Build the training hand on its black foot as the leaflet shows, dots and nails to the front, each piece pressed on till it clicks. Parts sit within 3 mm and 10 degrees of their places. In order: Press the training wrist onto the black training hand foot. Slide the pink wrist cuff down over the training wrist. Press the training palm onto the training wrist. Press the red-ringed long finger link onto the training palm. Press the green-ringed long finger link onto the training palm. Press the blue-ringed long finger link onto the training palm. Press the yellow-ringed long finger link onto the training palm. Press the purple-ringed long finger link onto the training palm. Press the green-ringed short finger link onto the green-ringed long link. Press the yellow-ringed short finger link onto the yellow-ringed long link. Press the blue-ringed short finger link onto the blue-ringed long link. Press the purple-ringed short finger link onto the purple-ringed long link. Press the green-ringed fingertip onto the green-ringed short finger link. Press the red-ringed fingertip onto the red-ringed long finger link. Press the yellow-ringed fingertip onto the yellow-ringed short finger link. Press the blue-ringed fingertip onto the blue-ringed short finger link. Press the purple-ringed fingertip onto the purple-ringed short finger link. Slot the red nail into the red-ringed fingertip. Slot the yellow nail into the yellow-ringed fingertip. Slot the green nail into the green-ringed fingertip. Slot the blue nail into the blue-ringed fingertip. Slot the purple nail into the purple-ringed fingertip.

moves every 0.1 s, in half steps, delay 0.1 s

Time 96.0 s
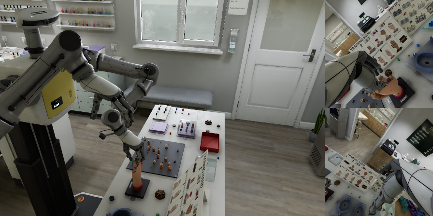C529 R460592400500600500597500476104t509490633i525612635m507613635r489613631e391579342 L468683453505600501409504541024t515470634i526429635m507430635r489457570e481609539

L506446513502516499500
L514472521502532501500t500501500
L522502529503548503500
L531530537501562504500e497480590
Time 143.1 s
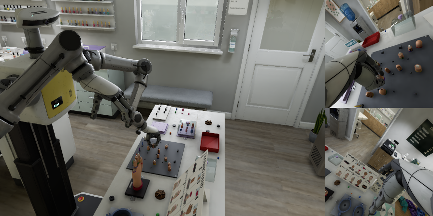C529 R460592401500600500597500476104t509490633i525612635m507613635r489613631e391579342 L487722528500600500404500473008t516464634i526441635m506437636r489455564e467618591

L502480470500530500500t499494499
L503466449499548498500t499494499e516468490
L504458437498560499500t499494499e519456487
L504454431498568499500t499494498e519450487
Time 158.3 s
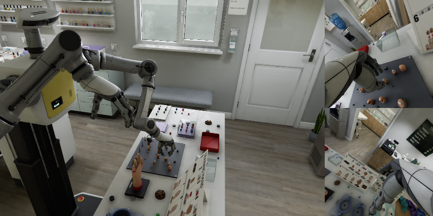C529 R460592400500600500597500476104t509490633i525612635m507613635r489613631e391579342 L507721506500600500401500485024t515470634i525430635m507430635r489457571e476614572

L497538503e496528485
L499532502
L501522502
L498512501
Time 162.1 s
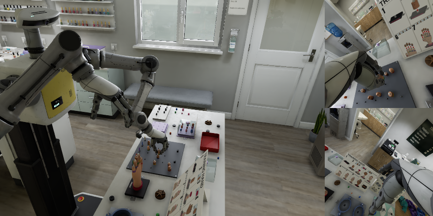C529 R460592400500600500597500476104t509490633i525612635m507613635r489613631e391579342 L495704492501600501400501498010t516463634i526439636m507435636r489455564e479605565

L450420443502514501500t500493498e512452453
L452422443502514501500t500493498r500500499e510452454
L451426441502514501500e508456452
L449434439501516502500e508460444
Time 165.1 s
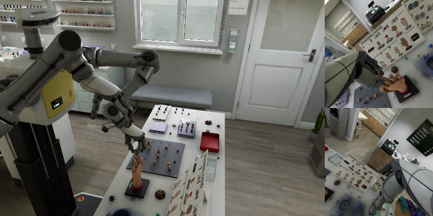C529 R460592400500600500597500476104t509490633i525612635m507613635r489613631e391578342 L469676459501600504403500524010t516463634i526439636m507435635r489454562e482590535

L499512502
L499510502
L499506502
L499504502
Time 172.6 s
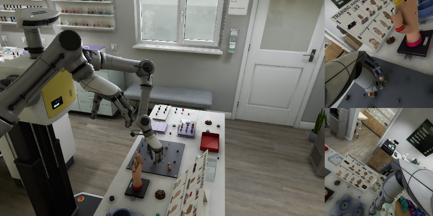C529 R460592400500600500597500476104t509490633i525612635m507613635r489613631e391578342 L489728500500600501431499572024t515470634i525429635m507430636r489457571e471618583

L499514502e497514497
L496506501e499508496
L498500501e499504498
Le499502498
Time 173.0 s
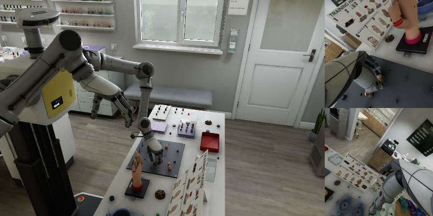C529 R460592400500600500597500476104t509490633i525612635m507613635r489613631e391578342 L489730499500600500431500572024t515470634i525429635m507430636r489457571e470620583

hold
Lt500499500i500502500m500502500
Lt501495500i500505500m500506500
hold
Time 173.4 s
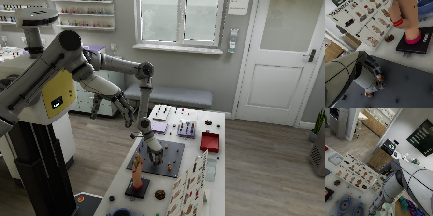C529 R460592400500600500597500476104t509490633i525612635m507613635r489613631e391578342 L489730500500600500431500572020t515468634i525431635m507432636r489457571e470620583

Lt501496500i500505500m500506499
Lt501496500i500505500m500506499
Lt500501500i500505500m500501500
Li500505500
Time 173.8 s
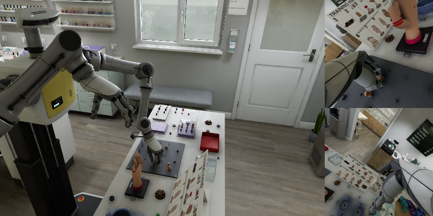C529 R460592400500600500597500476104t509490633i525612635m507613635r489613631e391578342 L489730499500600500431500572012t516465634i525438636m507437636r489457571e470620583

Li500505500
Li500506500
Lt501495499i500501499m500503499
Lt501493499r500499498
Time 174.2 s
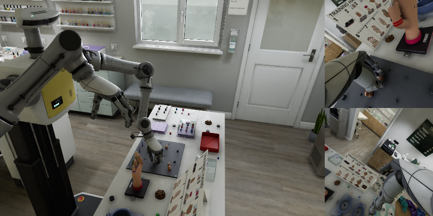C529 R460592400500600500597500476104t509490633i525612635m507613635r489613631e391578342 L489730499500600500431500572012t516467634i526442636m507437636r489457571e470620583

L499498502t501492499i500500499m500504499r500500497
L499494502t501494499i500502499m500503499r500500497
L498488501t500495499i499503499r500500497
L498482501m500504498r500499497
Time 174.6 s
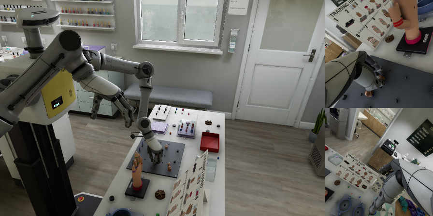C529 R460592400500600500597500476104t509490633i525612635m507613635r489613631e391578342 L489729500500600500431500572010t516464634i526440635m507437636r489456568e470619583

L498474501
L499468502r500499498e508474500
L501470502e508474500
L498480501e506484498
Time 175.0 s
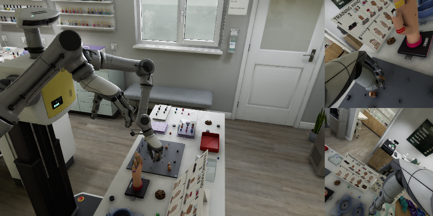C529 R460592400500600500597500476104t509490633i525612635m507613635r489613631e391578342 L489724500500600500430500572010t516465635i525440635m507437636r489455565e471616584

Le503492497
hold
hold
hold
hold
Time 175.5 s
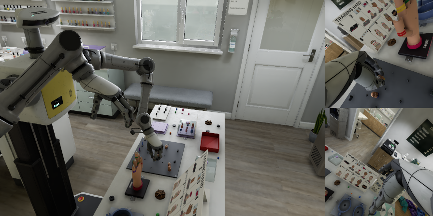C529 R460592400500600500597500476104t509490633i525612635m507613635r489613631e391578342 L489723500500600500431500572010t516465635i525440635m507437636r489455565e472614584

L498498501
L498496501500502500500
L498494499500506500500
L495484495498520499500
L491468488498540499500
L487456483498556501500
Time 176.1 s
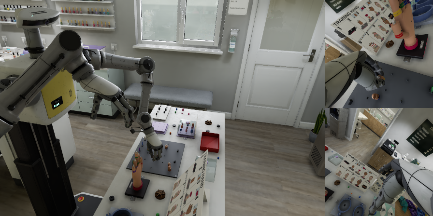C529 R460592400500600500597500476104t509490633i525612635m507613635r489613631e391578342 L489721499500600500438500578010t516465635i525440635m507437636r489455565e472612584

L486450477500566500500t500493498m499504498r500500499
L486448477500570500500t501493498m499505498
L487446476498570501500t501492498i500503499r500499498
L487446476498570501500t500493498m500505498
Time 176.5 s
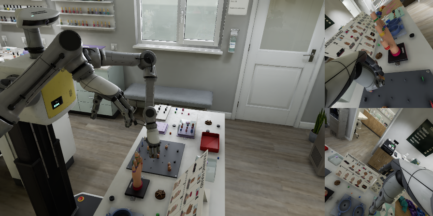C529 R460592400500600500597500476104t509490633i525612635m507613635r489613631e391578342 L486709493501600499486501599009t516464634i526440635m506437635r489455563e475601582

L486446477498570501500t500493498
L486444477500572500500t500493498e515474465
L486446477500572500500e517478456
L486446477500570500500
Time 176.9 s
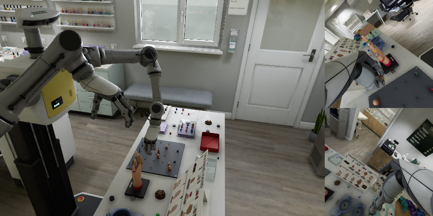C529 R460592400500600500597500476104t509490633i525612635m507613635r489613631e391578342 L483700489501600498530502595009t516464634i526441635m507437635r489454562e477596578

L485446475500570500500
L485446475500570500500
L485446475500570500500
L485448475500570500500
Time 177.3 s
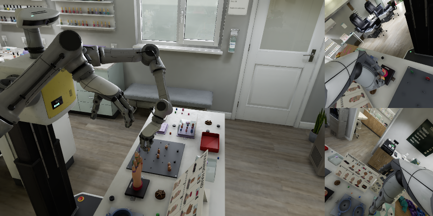C529 R460592400500600500597500476104t509490633i525612635m507613635r489613631e391578342 L480690484501600497572502570009t516464634i526441635m507437635r489454562e480590568

L483454476500568500500
L482460472499568498500
L481464466501570498500
L477470461501572498500
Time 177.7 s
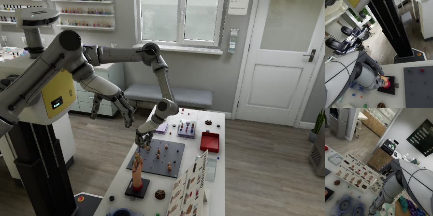C529 R460592400500600500597500476104t509490633i525612635m507613635r489613631e391578342 L477681478500600495596501528009t516464634i526441635m507437635r489454562e482586555

L472480456501574498500
L471490454499572496500
L472494456499566496500
L478496464499550496500
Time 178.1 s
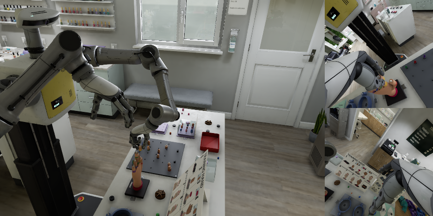C529 R460592400500600500597500476104t509490633i525612635m507613635r489613631e391578342 L472678468500600495596498472009t516464634i526441635m507437635r489454562e482584531

L487498481501530498500
L494498493502514499500t500493498r500500499
L496500501t500495499i499502500m500504499r499500500
Lt500495499r500501501
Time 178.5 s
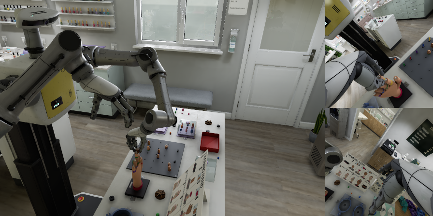C529 R460592400500600500597500476104t509490633i525612635m507613635r489613631e391578342 L470677465500600495591498459009t516464634i526441635m507437635r489454562e481584525

Lt500495498m500504498
L497498503499500498500t500494498r500501502
hold
L499498502
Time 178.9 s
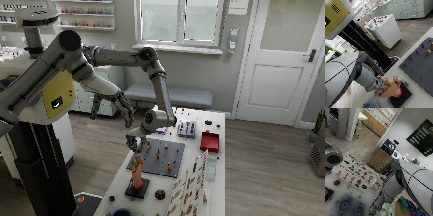C529 R460592400500600500597500476104t509490633i525612635m507613635r489613631e391578342 L470678465501600495591498459009t516465634i526441636m507438635r489455564e480584525

L499498502
hold
L497498505
Lt500494499
hold
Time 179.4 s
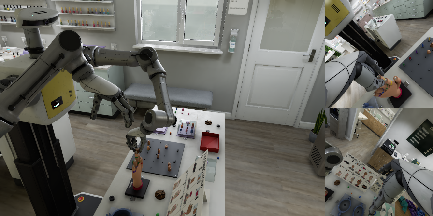C529 R460592400500600500597500476104t509490633i525612635m507613635r489613631e391578342 L470678465501600495591497459009t516465634i526441636m507438635r489455564e480583525

hold
hold
Lt500494498
Lt500494498
Lt500494499
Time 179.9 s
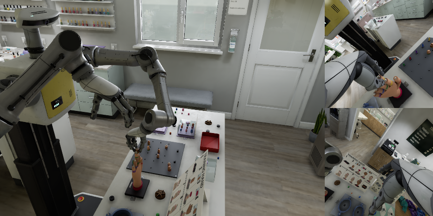C529 R460592400500600500597500476104t509490633i525612635m507613635r489613631e391578342 L470677465501600495591497459009t516465634i526441636m507437635r489455564e480583525

Lt500494499
Lt500494499
Lt500494498
L499500504500502500500t500494498
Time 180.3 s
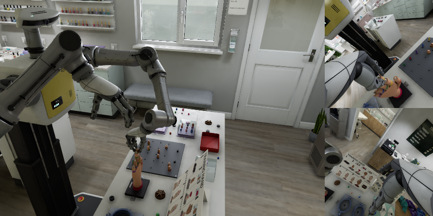C529 R460592400500600500597500476104t509490633i525612635m507613635r489613631e391578342 L470677465501600495591497459009t516465635i526441636m507437635r489455564e480583525

L501500504502502501500t500494498
L501502504506506500500t500494499
L502502501508508500500t500494499
L501508502508506500500t500494499
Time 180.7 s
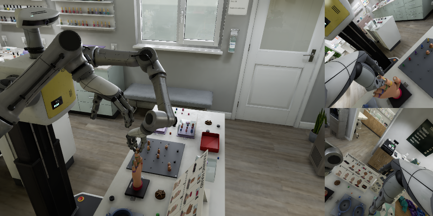C529 R460592400500600500597500476104t509490633i525612635m507613635r489613631e391578342 L470678465500600498590499456009t516465634i526441636m507437635r489455564e480584522

L501512502506504498500t500494498
L499514504t500494498
L499512504t500494498
L497508505t500494499
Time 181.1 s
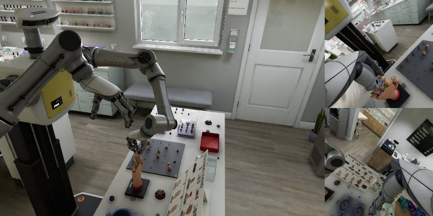C529 R460592400500600500597500476104t509490633i525612635m507613635r489613631e391578342 L471680465500600502589500454009t516465634i526441636m507437635r489455564e479586520

L497504503t500494499e498506494
Lt500494499e498502494
L499500502t500494498m500503499
Lt500494498
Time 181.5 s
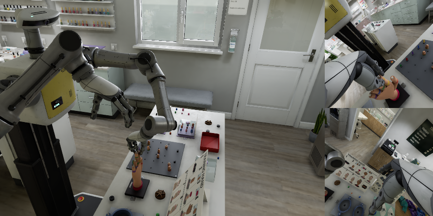C529 R460592400500600500597500476104t509490633i525612635m507613635r489613631e391578342 L471682466501600502589500454009t516465635i526441636m507438635r489455564e479586519

Lt500494498
Lt500493498i499503499m500504499
Lt500488496i499505497m500507497
L499500502t501483495i499507497m499509496r500499498
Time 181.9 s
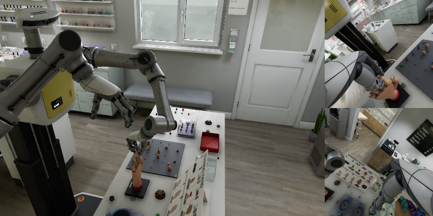C529 R460592400500600500597500476104t509490633i525612635m507613635r489613631e391578342 L471682466501600501589500454009t516464634i525441635m507438636r489455564e479586519

L499502502t501483495
L499504502t500484495r500499497
L499510502t500484495m500509496r500499498
L497514503t501481493i498508497m500510495
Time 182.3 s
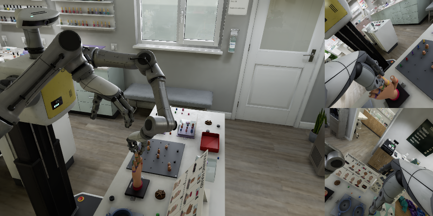C529 R460592400500600500597500476104t509490633i525612635m507613635r489613631e391578342 L471682465501600501589500454007t516463634i526442635m506438635r489454561e479587519

L497516503t501479492i497508497m500511495
L499516502t501478492i497508497r500500499
Lt502478492i497509496
Lt502478492
L497514503t502478492
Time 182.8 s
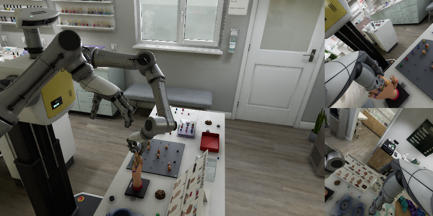C529 R460592400500600500597500476104t509490633i525612635m507613635r489613631e391579342 L471683466501600501589500454007t516463634i525443635m507438634r489454560e479587519

Lt502478492
Lt502478492
L499508502t502478492
L499502502t502478492
L497496503t502478492
L497492503t502478492
Lt502478492
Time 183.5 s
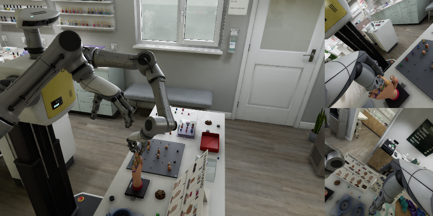C529 R460592400500600500597500476104t509490633i525612635m507613635r489613631e391579342 L471682465501600501589500454007t516463634i525442635m507438635r489454560e479587519

Lt502478492
Lt502479492m499512495
Lt502479492
Lt501484494i499507497m499509496
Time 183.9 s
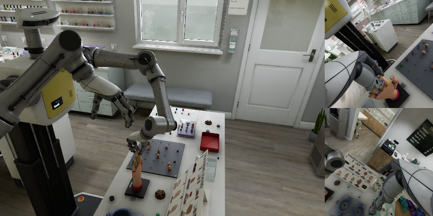C529 R460592400500600500597500476104t509490633i525612635m507613635r489613631e391578342 L471682465501600501589500454007t516463634i525442635m507438635r489454560e479586519

Lt500494498i500502499m500503498
L497496503t500501500i500499500m501500500
L497498503m501499500
L499500502i499499500m500499500
Lt500500499i500499500m500499500
L499502502t500502500i500497500m500497500
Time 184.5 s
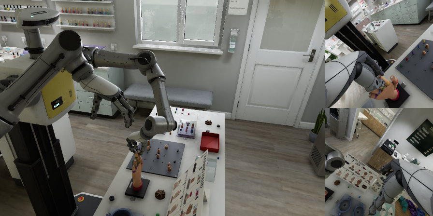C529 R460592400500600500597500476104t509490633i525612635m507613635r489613631e391578342 L471682466501600502589500454011t516466634i525440635m507436635r489454560e479587519

L499500502t499506500i500490500m500493500r500501503
L499498502i500489500r500501506
L497492503t500503500i500492500m500496500r500501506
L497484505t500499500i500497500r500501506
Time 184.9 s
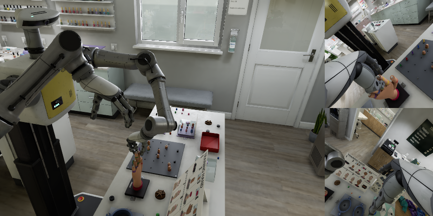C529 R460592400500600500597500476104t509490633i525612635m507613635r489613631e391578342 L471682465501600502589500454024t515471634i525431635m507430635r489455564e479586519

L499464504498498501500r500501505
L502450508498494501500r500501504
L508464523500476500500
L516490537500458500500r500501501e512494559
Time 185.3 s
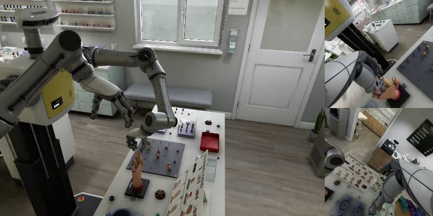C529 R460592400500600500597500476104t509490633i525612635m507613635r489613631e391578342 L471676466501600501589500455024t515469634i525429635m507429635r489456570e480582522

L524516552500440500500e514512577
L528530559500430500500e513520594
L529538563498426501500e509526603
L529538563498426501500
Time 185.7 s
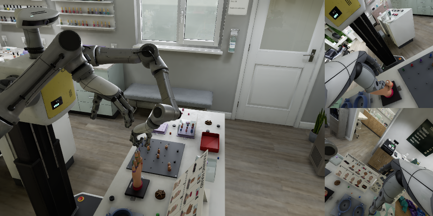C529 R460592400500600500597500476104t509490633i525612635m507613635r489613631e391578342 L476679476500600502600500499024t515469634i525429635m507429635r489457571e483583543

L529536563498426501500
L527536561498426499500
L529538561499426498500
L529538561499426498500
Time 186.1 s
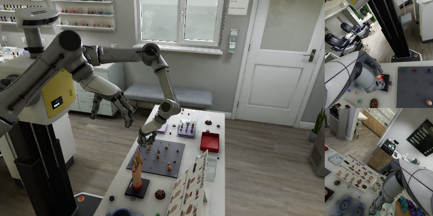C529 R460592400500600500597500476104t509490633i525612635m507613635r489613631e391578342 L483686488500600501587499550024t515469634i525429635m507429635r489457571e481587564

L529538561498426499500
L529536561498426499500
L529536561498428499500
L529536561498426499500
